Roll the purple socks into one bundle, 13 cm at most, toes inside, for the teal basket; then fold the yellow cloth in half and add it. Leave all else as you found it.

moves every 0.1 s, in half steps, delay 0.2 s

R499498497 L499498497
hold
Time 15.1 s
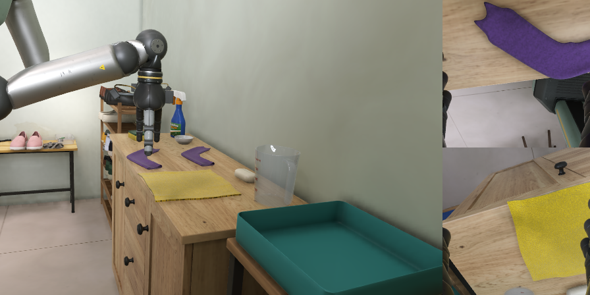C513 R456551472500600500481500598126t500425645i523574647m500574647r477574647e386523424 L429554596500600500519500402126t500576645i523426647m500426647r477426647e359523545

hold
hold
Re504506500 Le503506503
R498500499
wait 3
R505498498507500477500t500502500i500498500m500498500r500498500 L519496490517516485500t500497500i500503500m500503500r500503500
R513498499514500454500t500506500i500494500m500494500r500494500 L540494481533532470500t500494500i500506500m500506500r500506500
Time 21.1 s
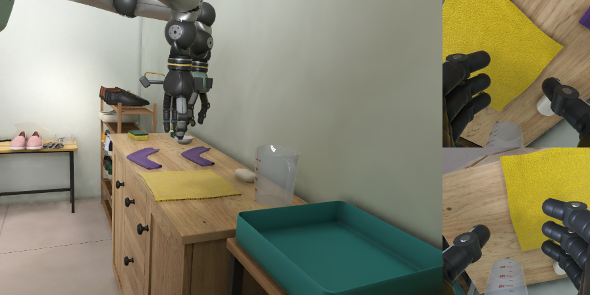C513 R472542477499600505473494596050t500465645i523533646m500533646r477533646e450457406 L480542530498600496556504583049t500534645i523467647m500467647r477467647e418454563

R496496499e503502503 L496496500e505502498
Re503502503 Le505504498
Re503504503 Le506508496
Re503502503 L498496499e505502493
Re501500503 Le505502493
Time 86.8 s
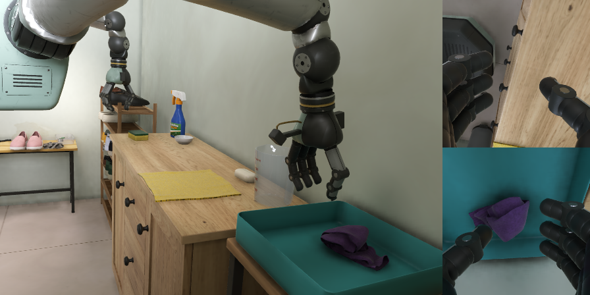C513 R547552414517598512454497589045t500467645i523531647m500531647r477530647e469468373 L402545600500600500583500555045t500532645i523470646m500470647r477470647e332457614

R546528537480496492500e554446588
R545528539480496492500
R535524531483498493500
R521514517490498494500
R508504507
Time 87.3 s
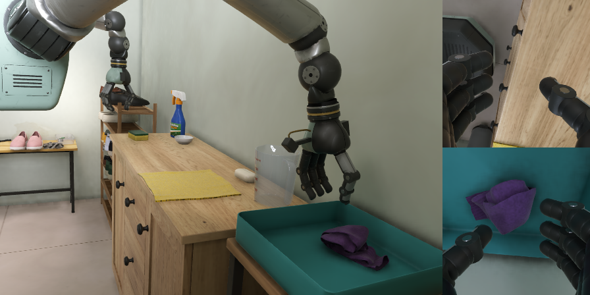C513 R557559421522598499451512586046t500467645i523531647m500531647r477530647e479457390 L402545600500600500583500555045t500532645i523470646m500470647r477470647e332458614

R501498503499500497500
hold
R498498499500500500500
hold
R498498499
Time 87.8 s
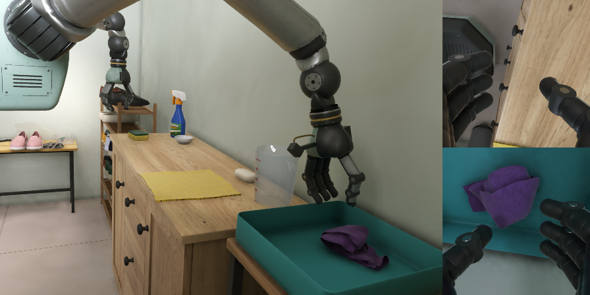C513 R560561424525597494451518585046t500467645i523531647m500531647r477530647e483456396 L402545600500600500583500555045t500532645i523470646m500470647r477470647e331458614

hold
R497498503
R496498505 B500498500
R495498507 B499496500
R494498509 B499494500
R492498510 B499494500
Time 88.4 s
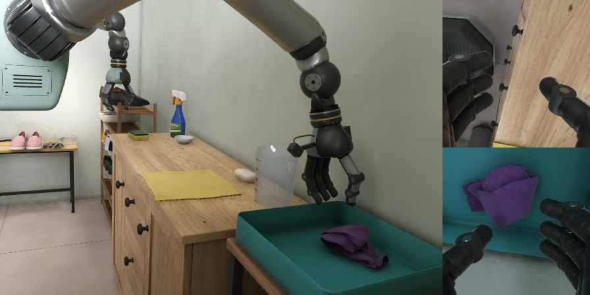C513 R560561424525597494451518585046t500467645i523531647m500531647r477530647e483456396 L402545600500600500583500555045t500532645i523470646m500470647r477470647e332458613

R492498514 B498493500
R491498518 B498491500
R488498519 B498490500
R490498520 B498489500
R489498522 B497488500
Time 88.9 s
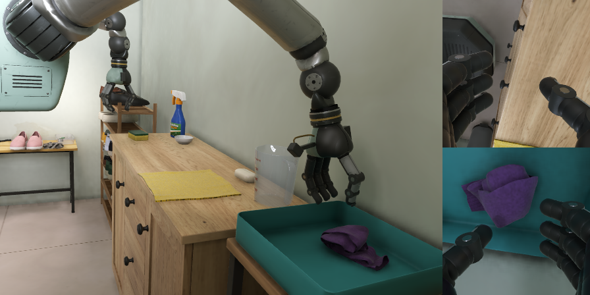C513 R560561425525597494451518585046t500467645i523531647m500531647r477530647e485456393 L403545596500600500583500555045t500532645i523470646m500470647r477470647e333458609

R488498525 B497487500
R488498525 B497486500
R488498525 B497486500
R486498529 B497485500
R484498530 B497485499
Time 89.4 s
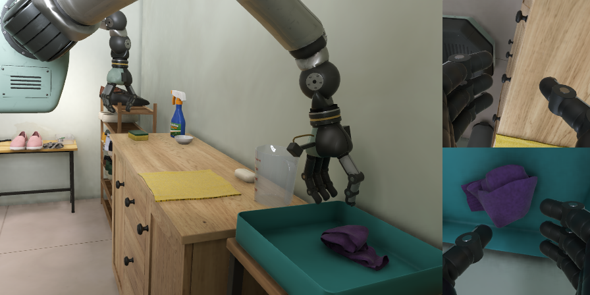C513 R560561424525597494451518585046t500467645i523531647m500531647r477530647e489454389 L406545589500600500583500555045t500532645i523470646m500470647r477470647e336458602

R486498529 B497484500
R486498531 B496484500
R486498531 B496484500
R484498530 B497484499
R486498531 B497483500
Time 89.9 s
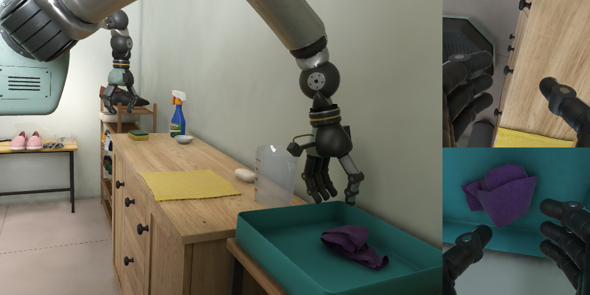C513 R560561425524597493451518585046t500467645i523531647m500531647r477530647e492453386 L409545582500600500583500555045t500532645i523470646m500470647r477470647e339458596

R488498532 B497484500
R486498531 B497484500
R485498528 B496484500
R486498529 B496485500
R487498527 B497485500
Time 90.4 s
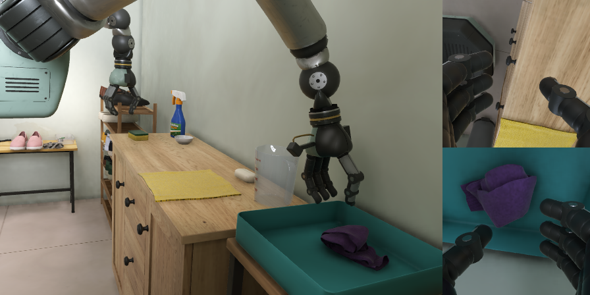C513 R560561425524597493451518585046t500467645i523531647m500531647r477530647e498452382 L413545573500600500583500555045t500532645i523470646m500470647r477470647e343458586

R488498525 B497486500
R490498526 B497487500
R489498523 B498488500
R488496521 B498489500
R489498517 B498490500
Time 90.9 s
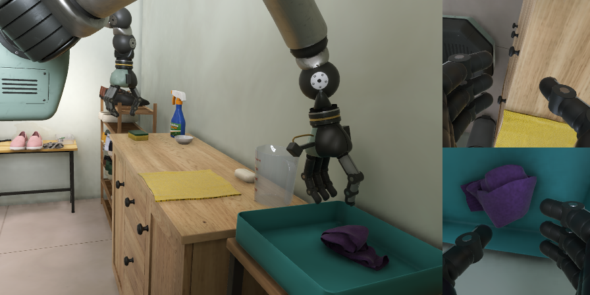C513 R560561425524597493451518585046t500467645i523531647m500531647r477530647e502451379 L416545565500600500583500555045t500532645i523470646m500470647r477470647e346458579

R490498515 B498491499
R492498516 B498492500
R493498512 B498493500
R494498510 B499494500
R495498507 B499495500
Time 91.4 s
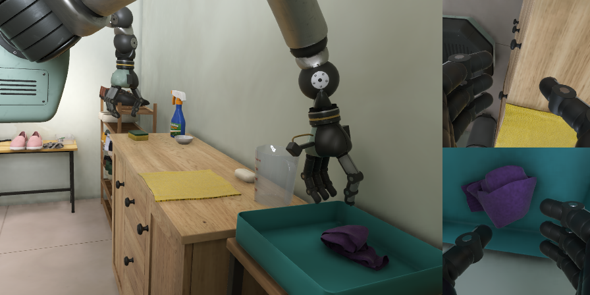C513 R559561424524597493451518585046t500467645i523531647m500531647r477530647e504450378 L418545561500600500583500555045t500532645i523470646m500470647r477470647e348458575

R498498506
B500498500
hold
R498498499
hold
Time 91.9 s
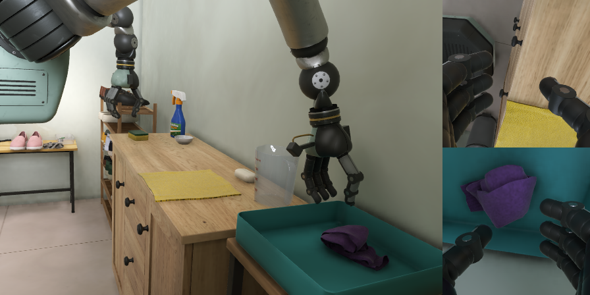C513 R559561424524597493451518585046t500467645i523531647m500531647r477530647e505450377 L419545559500600500583500555045t500532645i523470646m500470647r477470647e349458573

hold
R503516499
R511534500
R514550501499502502500
R514556501
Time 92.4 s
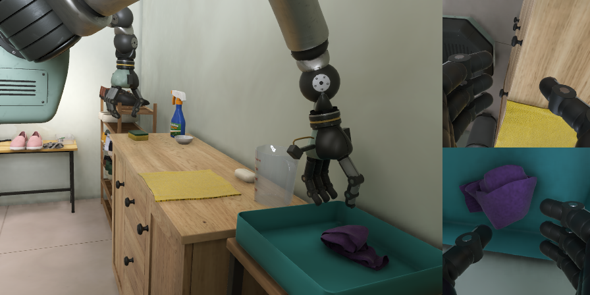C513 R560564424524597493451518585046t500467645i523531647m500531647r477530647e506451378 L419545559500600500583500555045t500532645i523470646m500470647r477470647e349458573

R510550502499502502500
R506542500
R503536499
R499530497
R498520499
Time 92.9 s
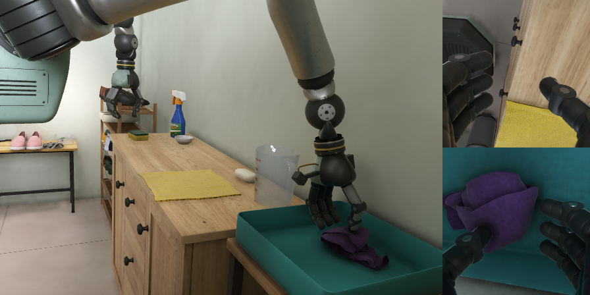C513 R563578425522597492453518586046t500467645i523531647m500531647r477530647e510460385 L419545559500600500583500555045t500532645i523470646m500470647r477470647e349458573

R498512499
hold
hold
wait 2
R499500497
R500500496
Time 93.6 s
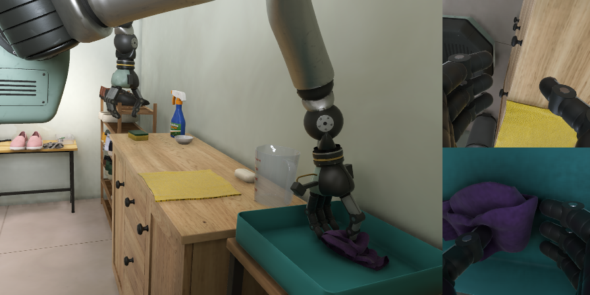C513 R563581425523597492452518586046t500467645i523531647m500531647r477530647e511462385 L419545559500600500583500555045t500532645i523470646m500470647r477470647e349458573

R500500496
hold
hold
R499500497502500501500t500501500i500499500m500499500r500499500
R499500497504500501500t500505499i500497499m500497499r500497499
R499500497504500501500t500503500i500497500m500497500r500497500
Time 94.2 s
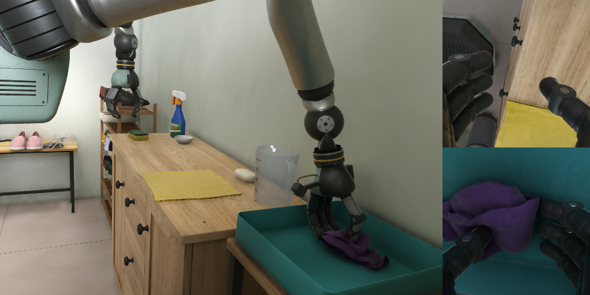C513 R564582425523597492452518586045t500467645i523531647m500531647r477530647e511462385 L419545559500600500583500555045t500532645i523470646m500470647r477470647e349458573

R501500498504498501500i500499500m500498500r500499500
R501500498506498502500t500508499i500496500m500496500r500496500
R500500496506500502500t500514496i500492498m500492498r500492498
R500500496506500502500t500516495i500491498m500491498r500491498
R499502497t500514496i500492498m500492498r500492498
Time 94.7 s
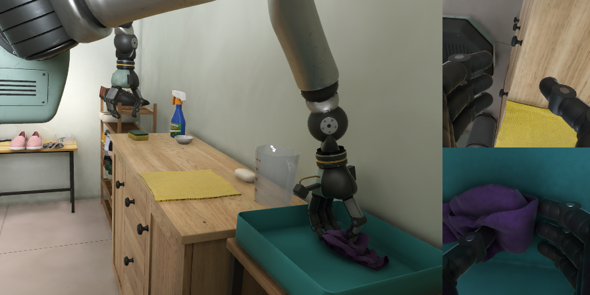C513 R564582424521598496451514586037t500472644i523527646m500527646r477527646e511462383 L419545559500600500583500555045t500532645i523470646m500470647r477470647e349458573

R501502498503498503500i500494499m500494499r500494499
R501500498505498504500t500507499i500494500m500494500r500495500
R499500497506500502500t500506499i500495500r500495500
R499502497506500502500t500506499i500494500m500495500r500496500
R500502496t500506499i500494499m500494499r500495500
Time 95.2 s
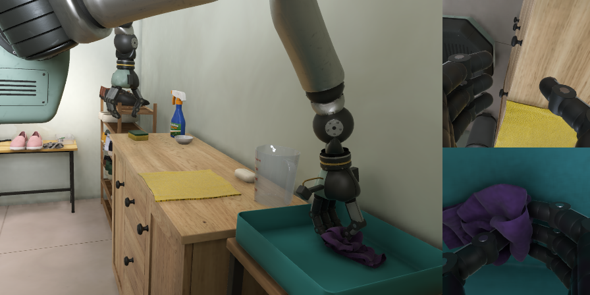C513 R564583424518598500450509586013t500487641i523518645m500517645r477517644e511463380 L419545559500600500583500555045t500532645i523470646m500470647r477470647e349458573

R500502496504498501500t500506499i500494499m500494499
R501502498506498502500t500506499i500494499m500494499r500496500
R501502496505500504500t500507498i500494499m500493498r500496499
R500502496503500503500t500507498i500494499r500496499
Rt500508497m500492498r500496499
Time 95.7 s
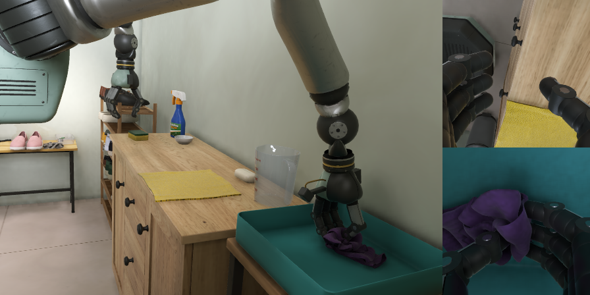C513 R564583424516599505450504586008t500490641i523513645m500515646r477511645e510464377 L419545559500600500583500555045t500532645i523470646m500470647r477470647e349458573

R499502497502500501500i500495498
hold
Ri500495498
Ri500495499
hold
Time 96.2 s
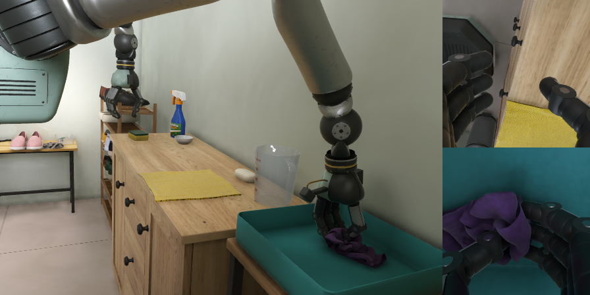C513 R564583424515599506450502586007t500490641i523511645m500515646r477509644e510464377 L419545559500600500583500555045t500532645i523470646m500470647r477470647e349458573

Rm500492498
R499500497502498501500t500508497r500498499
R504488491511496504500m500491497
R507474481522496509500
R512462470531494514500i500495498r500498500
R516458463538492517500t500508497
R523464457544490519500r500498500
R524478456544490519500t500509497m500490497
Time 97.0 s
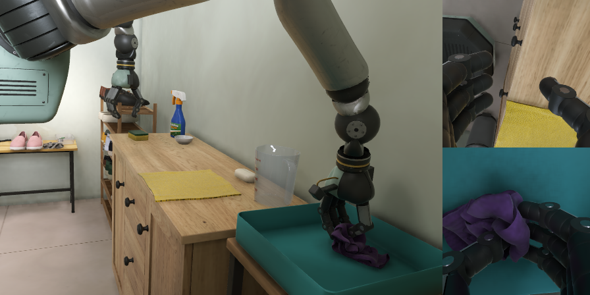C513 R566578421508598520447487584006t500491642i523510645m500515646r477508644e508465367 L419545559500600500583500555045t500532645i523470646m500470647r477470647e349458573

R520494460535492516500i500495499r500497499
R517508474524494509500e509524510
R512512479519496507500e511510521
R505506483511496504500t500507497e507506516
R499504487503498499500r500499500
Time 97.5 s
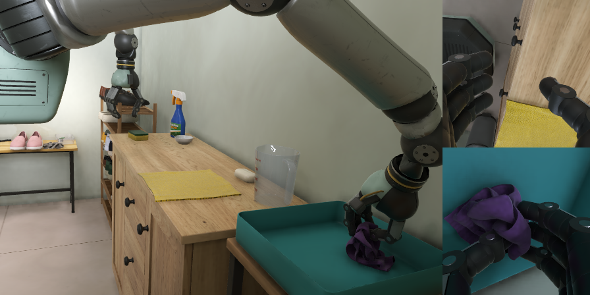C513 R572574411491585552447452570006t500492642i523510645m500516647r477507644e507473359 L419545559500600500583500555045t500532645i523470646m500470647r477470647e349458573

R501502492495502496500t500504499i500497499m500491497r500501501
R503496493490504494500t500498501i500501500m500495498r500504501
R502496494488504493500t500491503i500507501m500501499r500509502
R501496492488504493500t500493503i500504501m500498500r500506502
R501496492488502493500t500491502i500506501m500502500r500507502
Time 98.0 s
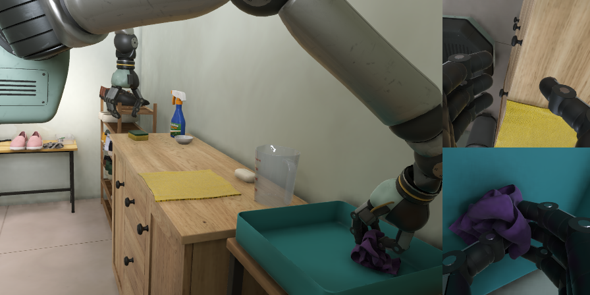C513 R574575408492585552446453570008t500490643i523511646m500515647r477509645e507471362 L419545559500600500583500555045t500532645i523470646m500470647r477470647e349458573

R504496491486504492500i500503500m500499500r500503501
R503496493486504492500t500492500i500504500m500504499r500505500
R501496492488504493500t500499500i500500499m500500499r500501500
R501496492488502491500t500498500i500503500m500503500r500504500
R502496490488502493500t500500499i500501500r500502500
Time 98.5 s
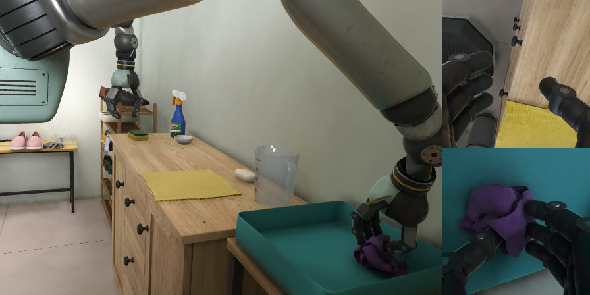C513 R575575405498591542446464576018t500480645i523517647m500516647r477516647e507466363 L419545559500600500583500555045t500532645i523470646m500470647r477470647e349458573

R503496493488504493500t500497499i500505500m500505500r500505499
R503498493488504493500t500500499i500501500m500501500r500501500
R503496493488504493500t500497500i500504500m500504500r500504500
R503496493488504493500t500498500i500502500m500502500r500502500
R501496492488504493500t500495500i500505500m500505500r500505500
